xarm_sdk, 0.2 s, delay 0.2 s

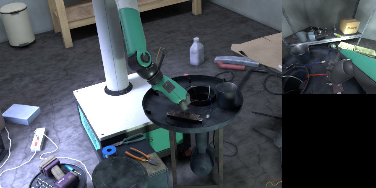R 489 82 499, -28 42 -86, 95 23 -20, 0, tips 21 51 154, 25 66 155, 9 55 83. Camera 1606 -486 1303, -81 29 -51, 39 91 -11
arm.set_servo_cartesian([488.8, 81.8, 498.9, -167.0, -27.5, 97.4])
arm.set_gripper_position(0)
arm.move_thumb(21.4, 50.5, 153.7)
arm.move_index(24.7, 66.5, 155.4)
arm.move_middle(8.7, 55.3, 83.4)

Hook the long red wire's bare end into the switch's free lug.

arm.set_servo_cartesian([486.5, 81.8, 499.7, -167.5, -27.3, 97.5])
arm.move_thumb(22.3, 59.0, 151.8)
arm.move_index(25.7, 59.9, 153.4)
arm.move_middle(8.8, 55.3, 83.5)
